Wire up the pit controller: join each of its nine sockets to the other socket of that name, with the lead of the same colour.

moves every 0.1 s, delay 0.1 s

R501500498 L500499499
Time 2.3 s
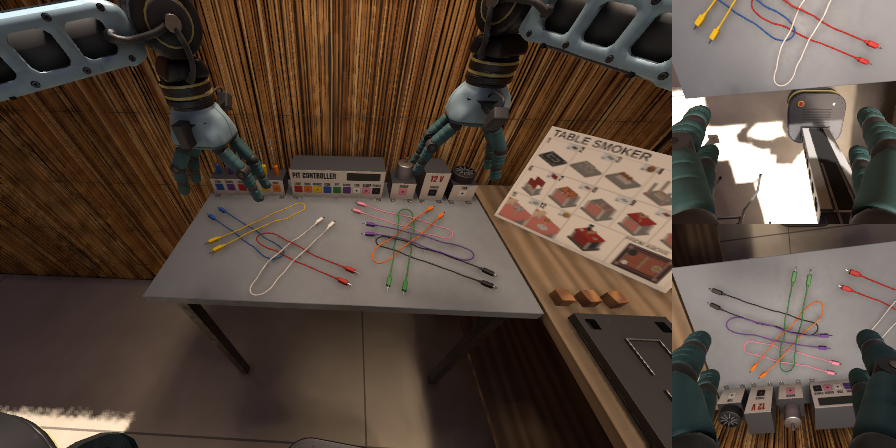C545 R555560345500600500401500515112t519434631i519566631m481566631r481434631e585518275 L454564336500600500599500485112t519566631i519434631m481434631r481566631e401522282 E508544

L502500498500500499500
L507503496499501496500
R500499499 L517507492496502489500
L529511486493503480500
L540512480491504472500
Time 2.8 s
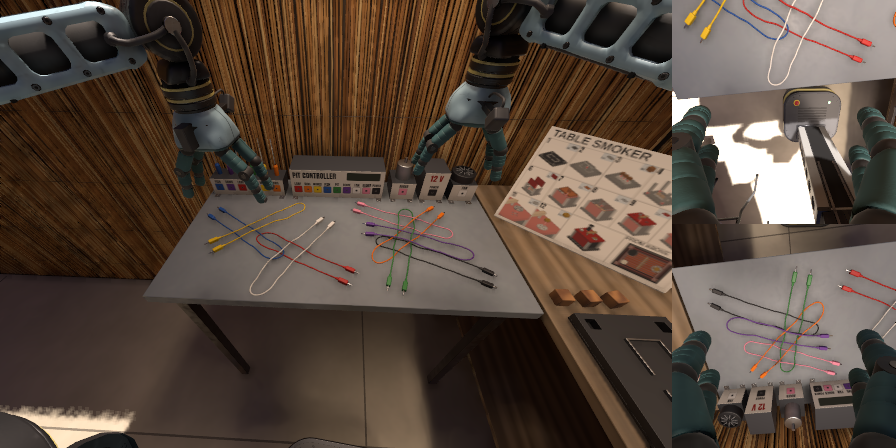C545 R555560345500600500401500515112t519434631i519566631m481566631r481434631e585518275 L457565335506600498599494484112t519566631i519434631m481434631r481566631e400523282 E508544

L550507474488503463500
L556497471485500455500
L557483470482494448500
L551466475479488443500
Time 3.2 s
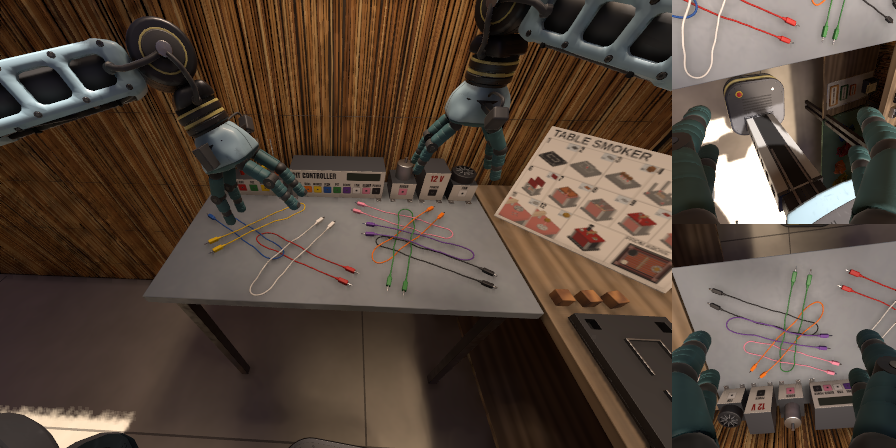C545 R555560345500600500401500515112t519434631i519566631m481566631r481434631e584518275 L474568327545588483587452485112t519566631i519434631m481434631r481566631e395532283 E508544

L539449486475480441500
L520439502470472441500
L497439521465464444500
L473450540460457449500
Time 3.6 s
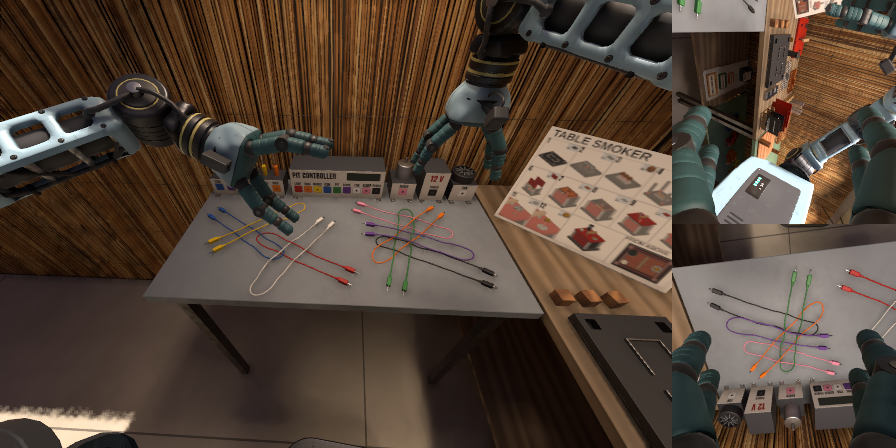C545 R555560345500600500401500515112t519434631i519566631m481566631r481434631e585518275 L491551321594530481534408520112t519566631i519434631m481434631r481566631e386545277 E508544

L452472553454452457500
R501500498 L435503557448449467500
Re499501501 L425537550443449477500e485507443
L420568534439450488500
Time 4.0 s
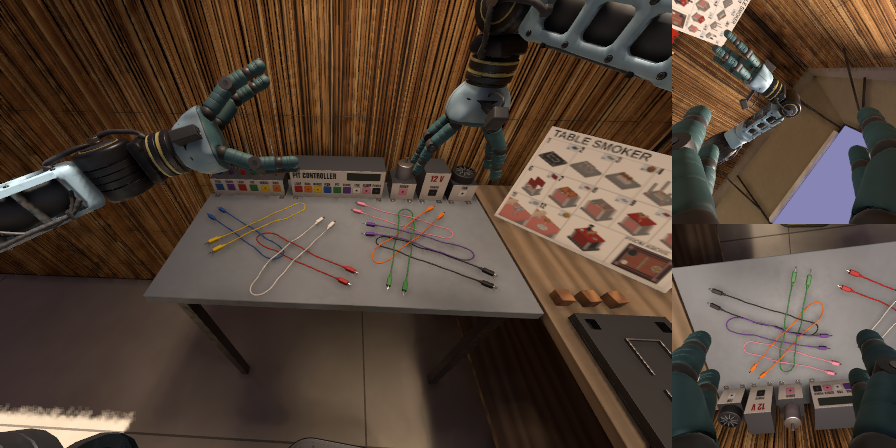C545 R555560345500600500401500515112t519434631i519566631m481566631r481434631e585519275 L477538340591480537460435564112t519566631i519434631m481434631r481566631e378555260 E508544

L419591511436453500500
L419597487438458510500e500475451
L423591465442466518500e503473458
L428575449447474522500
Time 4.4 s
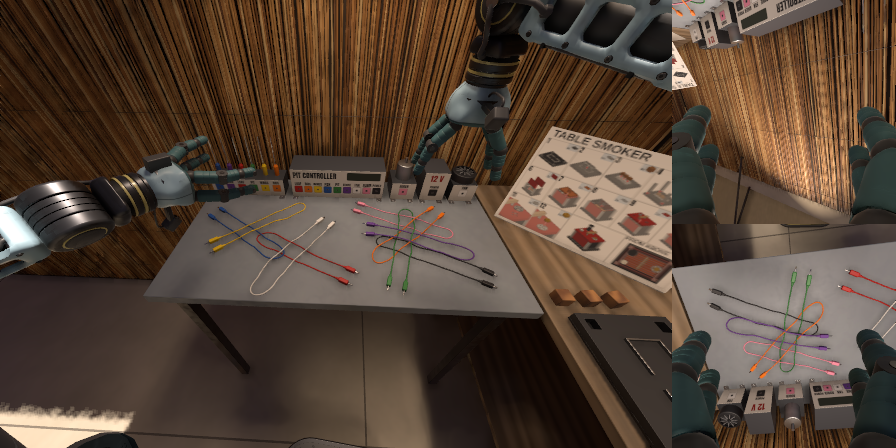C545 R556560345500600500401500515112t519434631i519566631m481566631r481434631e585519275 L446567349551525582417488555112t519566631i519434631m481434631r481566631e375550240 E508544

L434555439451482523500
L442536434455489522500
L451520432458494518500
L461508433462498515500
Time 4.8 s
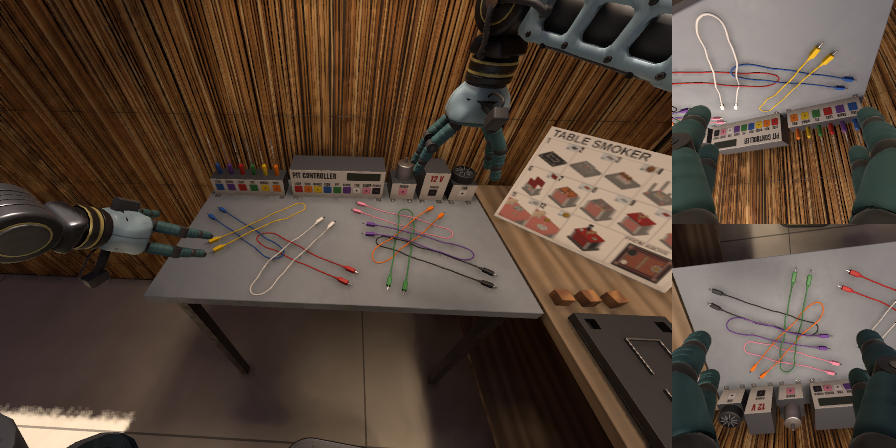C545 R555560345500600500401500515112t519434631i519566631m481566631r481434631e585519275 L420591329517579559408492537112t519566631i519434631m481434631r481566631e378541228 E508544

L471499437466500511500
L479493444470502508500
L486491452475503505500
L490490461480503503500
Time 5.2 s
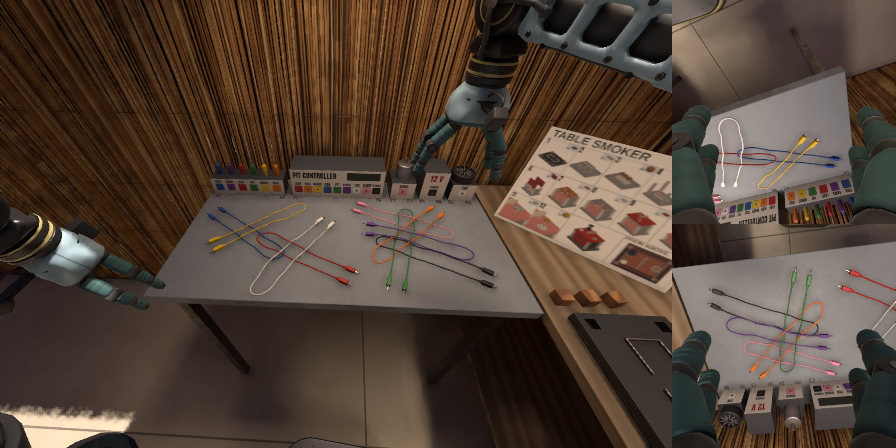C545 R556560345500600500401500515112t519434631i519566631m481566631r481434631e585519276 L408593306502598521408494539112t519566631i519434631m481434631r481566631e381536222 E508544

L494492472485503502500
L497494482491502501500
hold
hold
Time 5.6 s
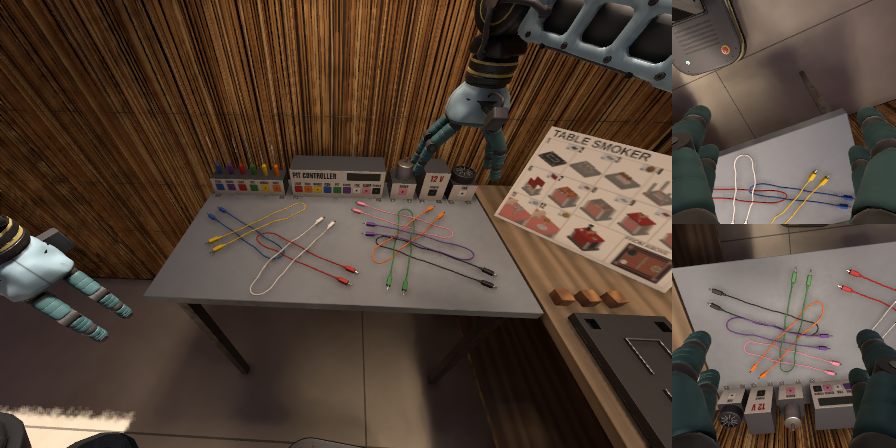C545 R555560345500600500401500515112t519434631i519566631m481566631r481434631e585519276 L405590294500600501410499543112t519566631i519434631m481434631r481566631e382534220 E508544

hold
hold
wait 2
L502499498
hold
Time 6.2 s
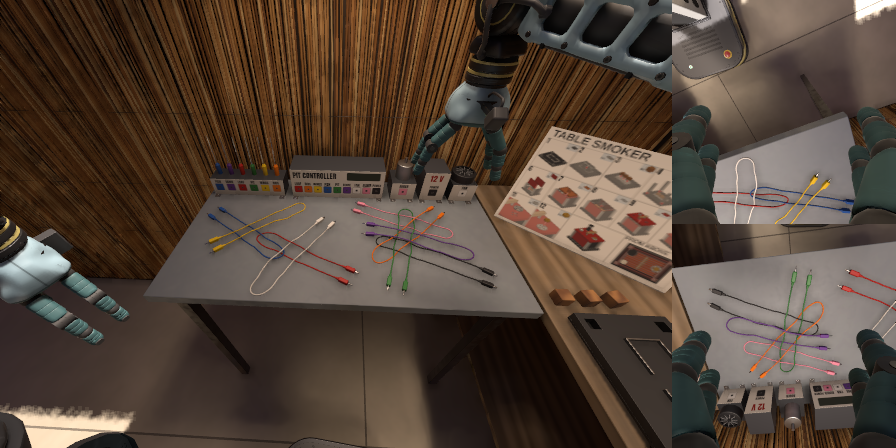C545 R555560345500600500401500515112t519434631i519566631m481566631r481434631e585519276 L404590294500600500410500544112t519566631i519434631m481434631r481566631e382534220 E508544

hold
L501499498
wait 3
R498501498500498502500
R492504498500495507500
